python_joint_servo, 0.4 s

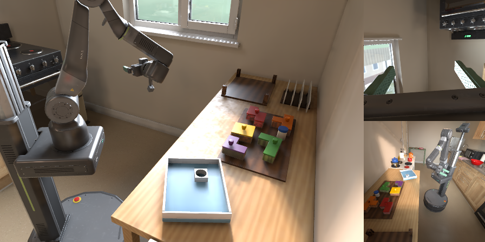R joints -16 29 98 76 93 48, 332 287 1081, -45 88 -16, -88 -47 -6, 110. Torso joints 443. Base. Camera 439 -898 1487, 9 85 -52, 100 -9 3
arm.servo_j([-0.280, 0.503, 1.713, 1.323, 1.627, 0.843])
arm.gripper.move(0.110)
torso.move(0.443)
base.move(0.000, 0.000, 0.000)

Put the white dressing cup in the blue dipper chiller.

base.move(0.066, 0.107, -0.170)
